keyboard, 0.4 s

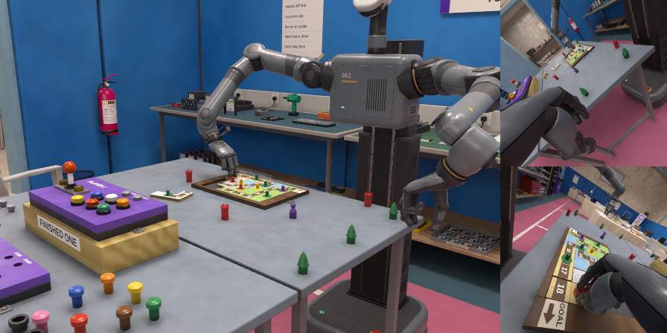R -73 479 1759, 19 98 -1, 49 -10 -87, 0, tips 17 42 123, 25 63 126, 6 50 121, -14 43 56. L 396 392 1007, -1 100 0, 65 1 -76, 34, tips 17 -21 123, 26 -72 125, 6 -72 125, -13 -40 66. Base. Camera 511, 0 25 97, 100 0 0

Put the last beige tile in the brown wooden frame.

R> r2 z23 thumb 0 -13 1 index 0 4 0 middle 0 15 3 ring 0 -3 6
